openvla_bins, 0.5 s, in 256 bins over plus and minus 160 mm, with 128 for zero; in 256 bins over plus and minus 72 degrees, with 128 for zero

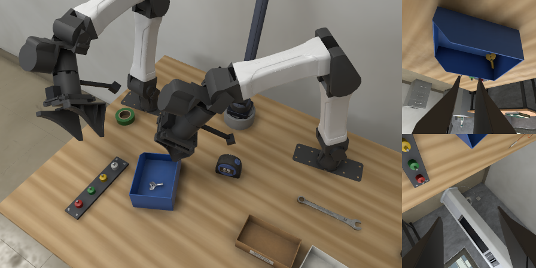R -267 1 820, 15 99 -1, 83 -13 -54, 75. L -62 53 869, -58 52 63, -2 76 -65, 24. Camera 841, 0 -63 -78

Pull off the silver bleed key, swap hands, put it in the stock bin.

128 128 128 128 128 128 253 158 109 111 129 115 128 255
